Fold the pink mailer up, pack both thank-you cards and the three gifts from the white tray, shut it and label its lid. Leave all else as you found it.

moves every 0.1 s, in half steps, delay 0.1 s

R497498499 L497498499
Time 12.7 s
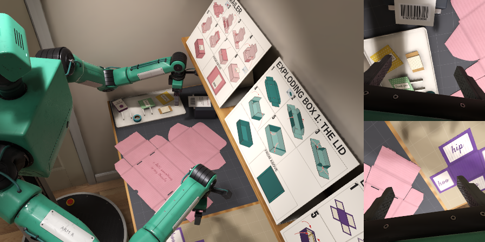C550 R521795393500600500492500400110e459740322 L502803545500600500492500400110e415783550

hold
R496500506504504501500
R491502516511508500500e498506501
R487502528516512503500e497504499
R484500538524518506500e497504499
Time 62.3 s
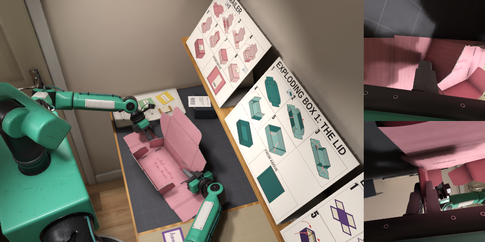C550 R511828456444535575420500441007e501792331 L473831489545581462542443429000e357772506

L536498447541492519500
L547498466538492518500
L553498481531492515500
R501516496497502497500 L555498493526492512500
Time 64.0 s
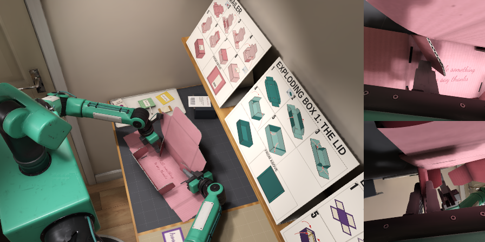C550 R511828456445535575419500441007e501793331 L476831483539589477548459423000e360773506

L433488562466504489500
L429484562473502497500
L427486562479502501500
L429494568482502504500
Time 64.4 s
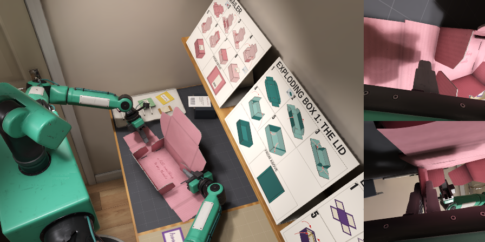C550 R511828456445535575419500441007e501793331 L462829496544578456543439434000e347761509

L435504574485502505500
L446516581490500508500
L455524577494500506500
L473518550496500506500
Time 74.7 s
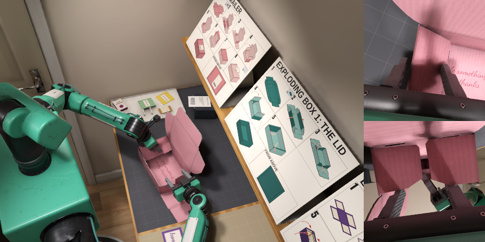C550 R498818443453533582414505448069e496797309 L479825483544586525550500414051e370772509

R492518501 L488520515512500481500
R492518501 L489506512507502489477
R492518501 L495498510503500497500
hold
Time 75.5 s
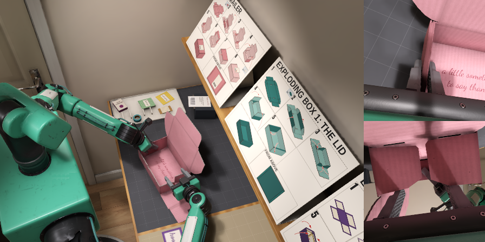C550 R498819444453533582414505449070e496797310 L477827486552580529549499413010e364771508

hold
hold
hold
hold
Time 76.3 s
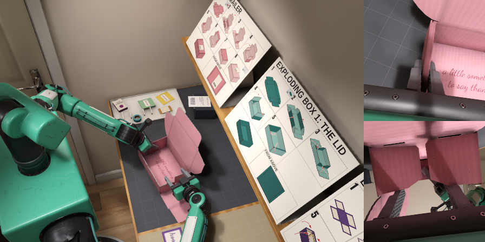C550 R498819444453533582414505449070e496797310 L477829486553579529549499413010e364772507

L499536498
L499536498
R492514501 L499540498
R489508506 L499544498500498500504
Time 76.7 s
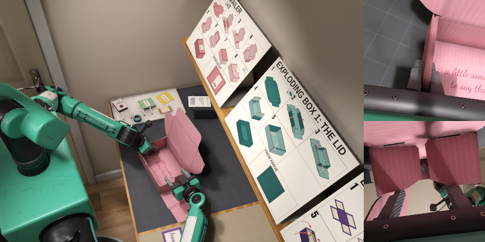C550 R498819444453533582414505449069e496797310 L477832486552580529550500413010e364773507

R491480503 L501542497
R498454494501498496479
R521444465504494482500 L502536499
R542462432505486466463
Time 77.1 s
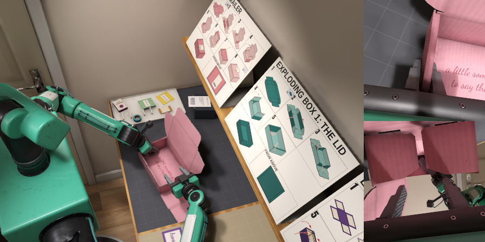C550 R498812442453536581416509447049e500794307 L476833486550582527549499413013e365773507

R555484410509478452500
R558498407510472445489
R555512417513466440500 L504534501507498491500
R553522428513460436492
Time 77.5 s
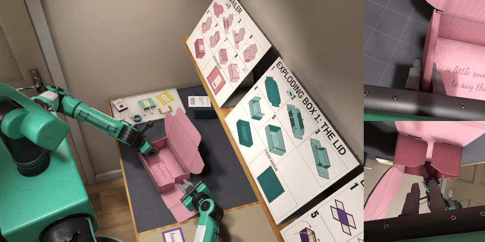C550 R510811423455548575437542435017e505787294 L476833486549583527549499413013e365773507

R549530434514458433500
R551534435514456431492e516470462
R546542439514454433500e514474467
R542552445513452434500
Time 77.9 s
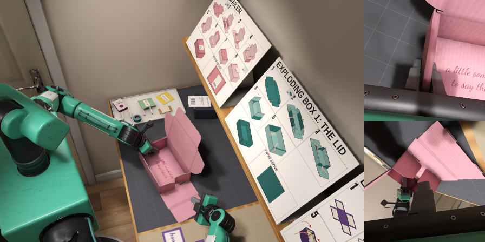C550 R520818410459561568486569429000e508781286 L476833486549583527549499413013e365773507

R533576454511450437500
R523588464509452442500
R510564481504470464500
R504524494501488485500
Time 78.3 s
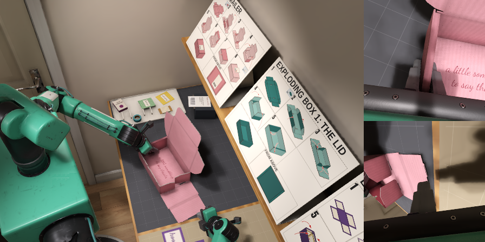C550 R525833402465571561534570437000e507782284 L476833486549583527549499413013e365773507

hold
hold
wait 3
R501498504
hold
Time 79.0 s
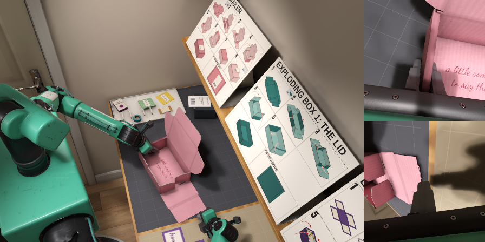C550 R525833402465572560536569438000e507781285 L476833486549583527549499413013e365773507

R501500502
hold
hold
L504524501507498491496
L504512501507498491494e497508492
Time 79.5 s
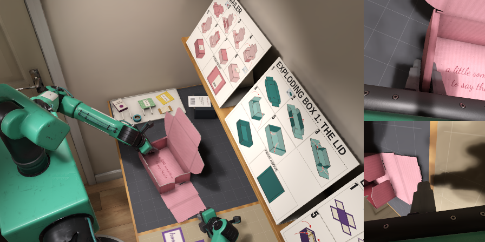C550 R525833402465572560536569438000e507782285 L476833486549583527549499413013e365773507

L506502500
L507494502505500490500
L505490502497498486500
R496498501 L499492504488498483500
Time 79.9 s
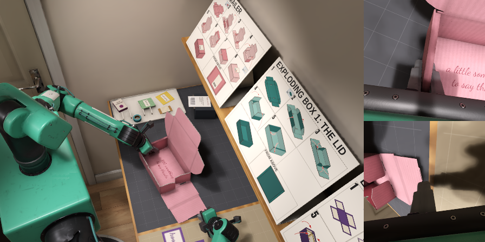C550 R526833402465572560536569438000e507781284 L477832486551582527548499413009e364772508

R488498513
R480500526
R476500534500502500500 L499498498499500498500
R479498535 L499498498499500498500
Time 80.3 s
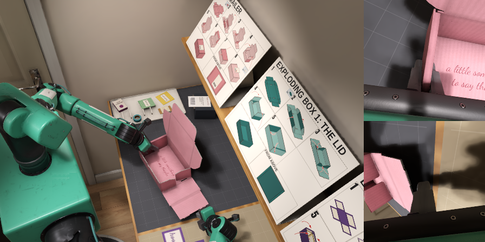C550 R523833406465572560536569438000e507783287 L477832486556580523549491413009e362770508

R480490528
R482478526 L499500496502500499500
R476460534499500498500 L503504490508500504500
R472446542497500497500 L506508487513502506500
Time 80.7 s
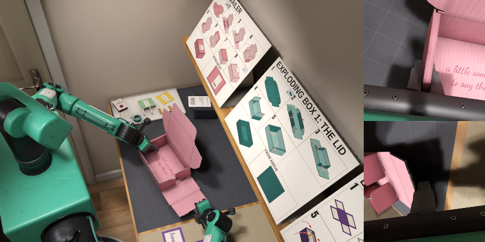C550 R520830412466572560535569437000e508783291 L476832487554580526550494414009e363771508

R472440546495500498500 L505510490510502503500
R471442549493500498500 L504508492
R467446556492500496500
R469450556492500494500
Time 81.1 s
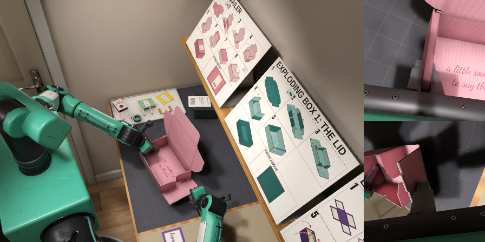C550 R514818421468576557537565434000e513781300 L477832487551581529550500413009e365772507

R468454558489500493500e527484571
R468460558487500492500
R466466561482500492500 L502506493
R468474558479500488513
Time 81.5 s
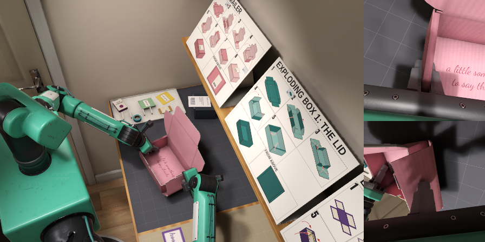C550 R507809433472582550540557429000e518778316 L477832487550581529550500413009e365773507

R471490549471500483500
R479508535465500479538
R487522522463500473500
R493528509465502466528
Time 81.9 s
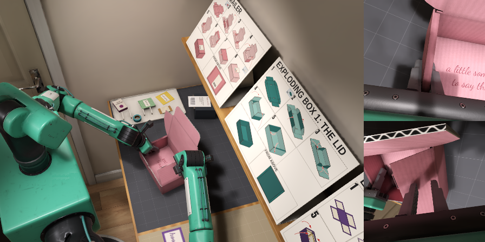C550 R502809442483594530546535418039e520772336 L477832486551581529549500413009e365773507

R497532499471504459500
R499532496481504454506
R501538496496504453500
R499542496507502453500e493506511
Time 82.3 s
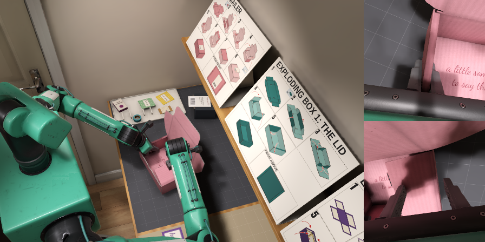C550 R502815443514598514549505413066e518769346 L477832486551581529549500413009e365773507

R499548496513500459500e491514499
R499546498517500464492e487520494
R502548493516500469500e486524486
R505548485514500474469e490522483
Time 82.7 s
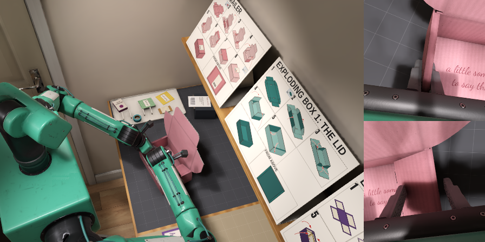C550 R502824443541588523549500413058e516773345 L477832486551581529549500413009e365773507

R508534480510500481500
R510518480506500487483
R507504485504500492500
R505498490499500496490
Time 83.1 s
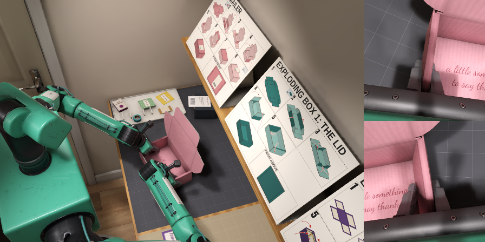C550 R503830441551580530549501413025e516775341 L477832486551581528549500413009e365773507

R504494492497500499490
R502490495496500499490
hold
R500494500497500499496
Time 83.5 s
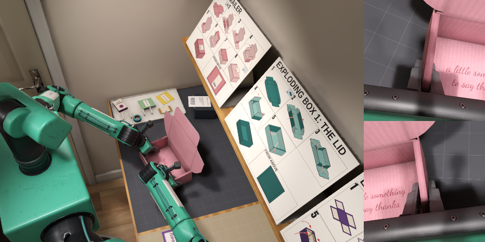C550 R504829440552580530549501413012e517775340 L477832486551581528549500413009e365773507

hold
L501506497503500497500
hold
hold
R498510501
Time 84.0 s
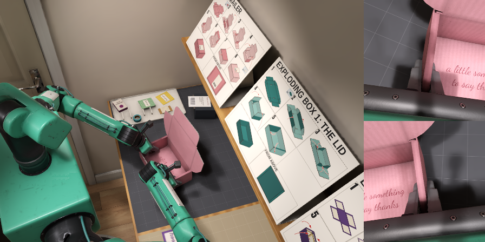C550 R504828440552580530549500413010e517775340 L477832486551581528549499413009e365773507

R498522501
R496528501
R496534499
R496532499
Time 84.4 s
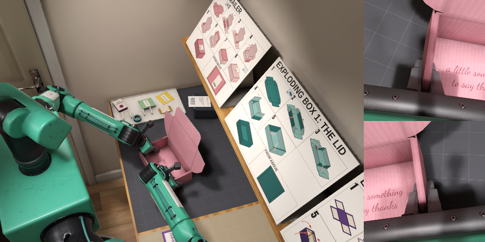C550 R504831440552580530550500413010e516776340 L477832486550582529550500413009e365773507

R497534499
R498540501e489510506
R498546501501502497504e489512504
R498546501
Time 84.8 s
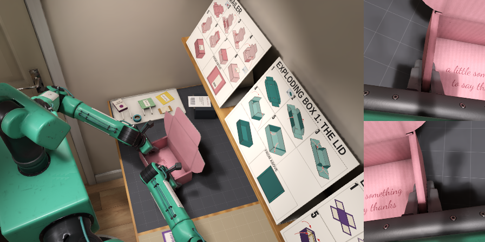C550 R503833440549582529550501413014e516776340 L477833486550582529550500413009e366773507

R500544500
hold
hold
hold
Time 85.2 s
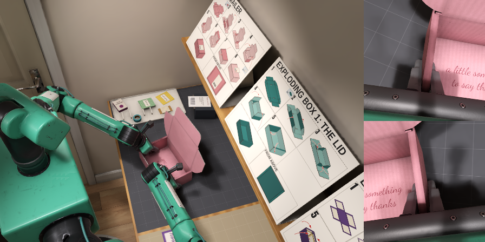C550 R503833440547584529550502414014e516776340 L477833486550582529550500413009e366773507

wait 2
R508526504503502484507 L504498499504498492519
R510516505503500484514 L504488501502496495500
R513506508505498485500 L497456497497496503500
R513494508504500488500 L490420495492498513504
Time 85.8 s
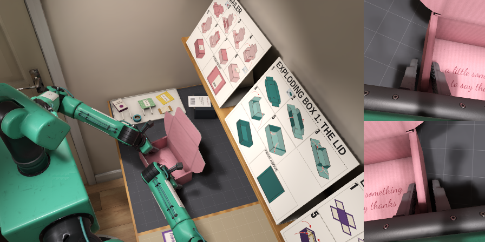C550 R503833440547583529552501414028e516775340 L477831486549582530551500414028e366772508

R508462504497500499500e512480509 L481400500488500521500
R494424496493500511500e522466509 L474404511485500524508
R488402485491496516500e530458500 L466430542487502524500
R489406474492490518505e531460485 L462460571488504521509
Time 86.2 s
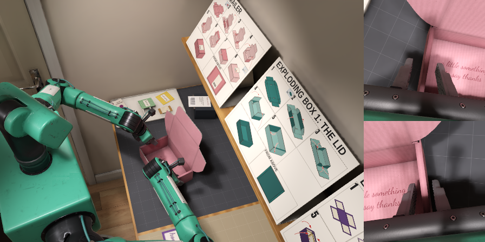C550 R504823441543586527552501415028e520770341 L473813488537591522552500414040e367762515

R503426461498472513500e538458446 L461482593492502518500
R515446448507454508507e544458404 L464490596491502516509
R525464438514446504500e540458375 L467496597491504516500
R527472437516444503503 L469500598493504515509
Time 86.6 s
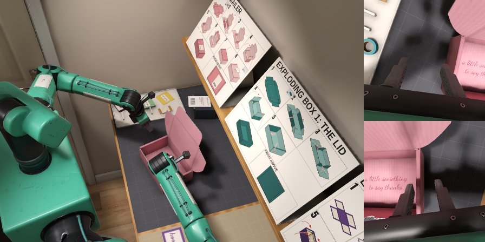C550 R505809432529589536571505430036e529761324 L465809507525596514550500413058e360749519

R525476438515442501500 L474506599493502515500
R525476438517442500503 L476512600493502515508
R524476436518442502500 L481518600493502515500
R523478434516442503503 L484522599492502513508
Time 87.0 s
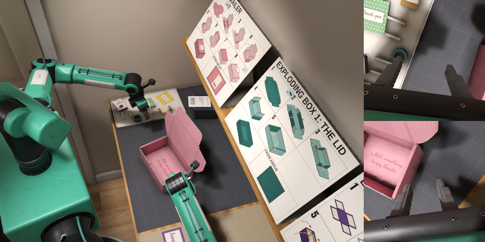C550 R510804420509584554593512465042e531751297 L460811528515599508548500412075e360745520

R523476434517442500500e497430401 L488524598494502513500
R521478439517448500500 L490526597495502515508
R514484461511466500500 L492526596495504515500
R505494483 L492526592494504513500
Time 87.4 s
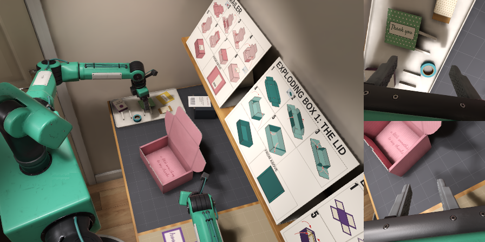C550 R515799407486577563599514504045e530739280 L458816549505600502546500411091e368749520

L493516558
L497506520
L497498499503500501500
hold
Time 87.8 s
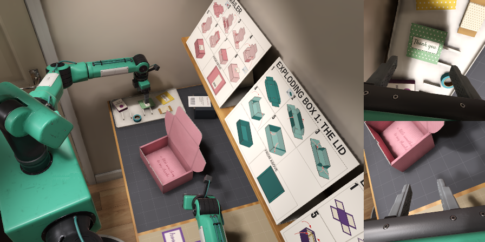C550 R516799407484577562599515507045e530739280 L457820560501600499545499411091e373751520

hold
hold
hold
R497498497
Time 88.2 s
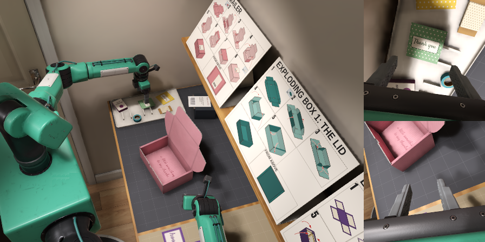C550 R515799406484577562599515507045e530739280 L457819560500600500545500411091e373751520

R496498495
hold
hold
hold
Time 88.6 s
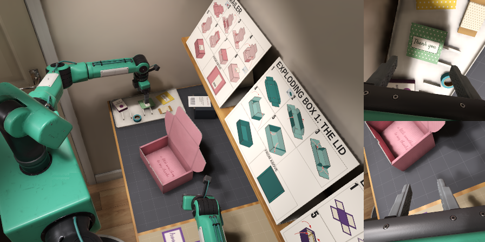C550 R515799406484577562599515507045e530739280 L457819560500600500545500411091e373751520

L502504495500470500500
L508508493500440500500e514510497
L511512490500426500500e516512497
L511512490502426499500
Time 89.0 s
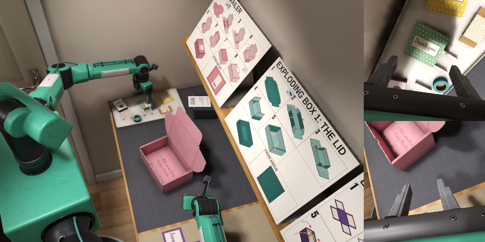C550 R515799406484577562599515507045e530739280 L458821559500600500572500431091e374753520

L508512493502426499500
L506512498500426500500
L505512502500426500500
L506514504500426500500
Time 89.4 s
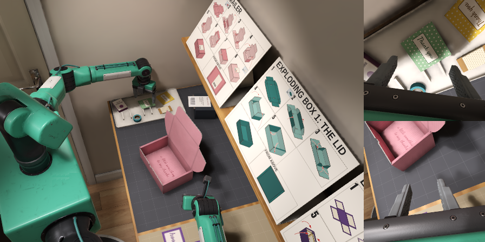C550 R515799406484577562599515507045e530739280 L460824559500600500597500477091e376756519

L503514508502426499500
L502516506502428499500
L502520506500436500500
L502526506500450500500
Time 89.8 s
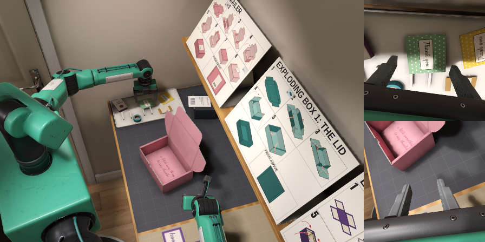C550 R515799406484577562599515507045e530739280 L461828560500600500596500528091e379760517

L501532502500470500500
L497534499502488499500
L499522498
L499506498500500500482
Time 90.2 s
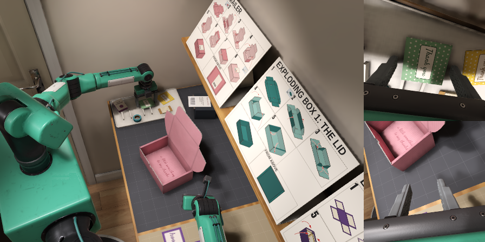C550 R515799406484577562599515507045e530739280 L461835561500600500591500541091e381763515

L499498498
hold
L499500498
hold
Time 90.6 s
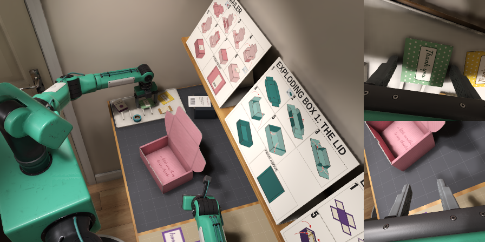C550 R515799406484577562599515507045e530739280 L461835561500600500591500541091e381763515

hold
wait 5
L497496497
hold
hold
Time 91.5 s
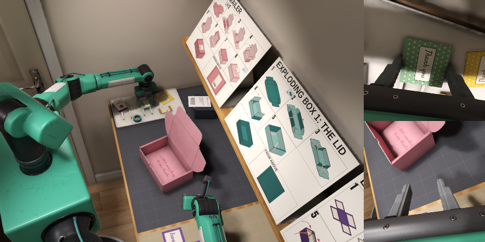C550 R515799406484577562599515507045e530739280 L461835561500600500591500541075e381763515

L499496498
hold
L499490498
L499460496e495480510
L499424496
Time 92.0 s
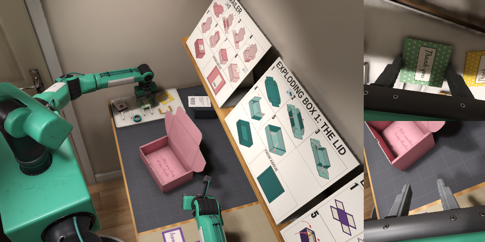C550 R515799406484577562599515507045e530739280 L461832561500600499591500541075e380762516

L498402494
L499404485
L502414463
L504430435500498500500
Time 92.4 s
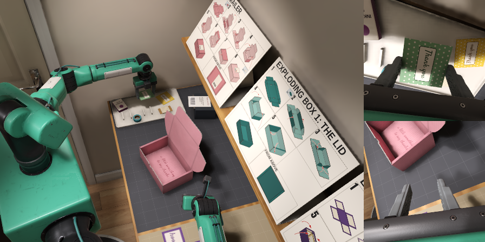C550 R515799406484577562599515507045e530739280 L461814558500600500591500541075e376755519

L504456409500496500500
L504480392500496500500
L506494385500496500500
L507498383500496500500
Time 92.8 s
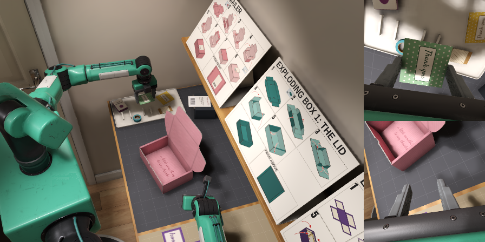C550 R515799406484577562599515507045e530739280 L462808537500600501590500543075e370755519

L509498382498496501500e502514493
L512498383498496501500
L517498386500496500500
L521500386500496500500
